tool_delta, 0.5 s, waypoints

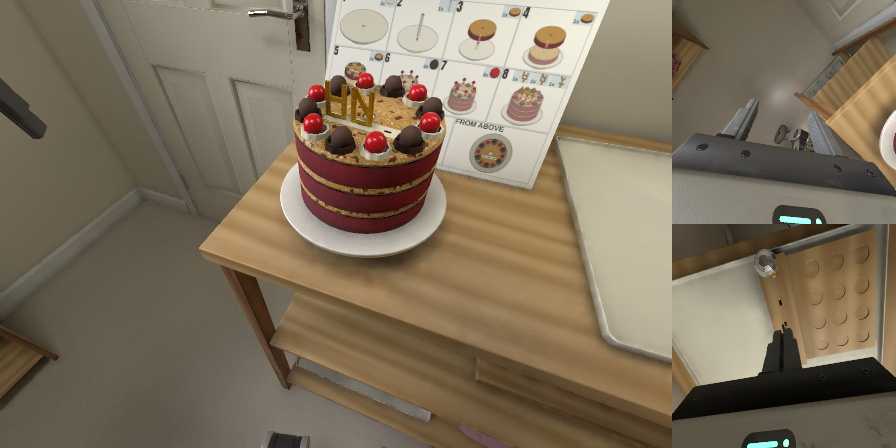R 689 249 199, 16 99 -6, -35 0 -94, 2. L -380 174 299, -4 97 26, 99 0 15, 68. Base. Camera 356, 0 74 67, 100 0 0

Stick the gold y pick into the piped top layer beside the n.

R349521421499500504498 L500500500 B500500500
